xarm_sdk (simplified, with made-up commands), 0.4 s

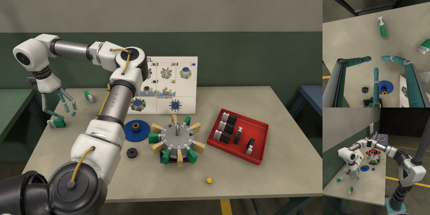R 523 -126 136, -6 -9 -99, 54 -84 5, 37, tips 0 -25 199, 22 13 200, -22 12 199. Base. Camera -177 -308 752, 67 -26 -69, -35 -94 1
arm.set_servo_cartesian([523.0, -126.1, 135.8, 177.2, 5.6, 32.1])
arm.set_gripper_position(180)
arm.move_thumb(0.0, -24.5, 199.2)
arm.move_index(21.7, 12.8, 199.6)
arm.move_middle(-21.8, 12.5, 199.2)
base.move(0.0, 0.0, 0.0)

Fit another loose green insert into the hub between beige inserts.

arm.set_servo_cartesian([586.6, -63.7, 94.7, 175.3, 8.0, 48.3])
arm.move_thumb(0.0, -24.6, 199.1)
arm.move_index(21.4, 12.5, 198.9)
arm.move_middle(-21.9, 12.4, 199.2)
base.move(0.0, 0.1, 0.0)
